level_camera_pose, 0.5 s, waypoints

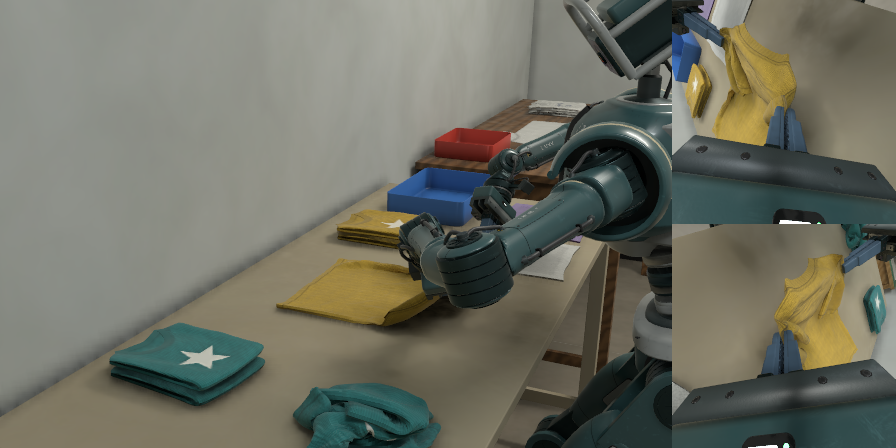R 313 581 1677, -31 70 -65, -61 -67 -43, 3. L 206 583 1456, 30 70 65, 5 67 -75, 3. Base. Camera 676, 0 30 95, 100 0 0
R578645669469570435439433457003 L552646614530570565505567425003 B500500500

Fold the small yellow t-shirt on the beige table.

R588656664470570435456430444003 L562657609531570564485570431002
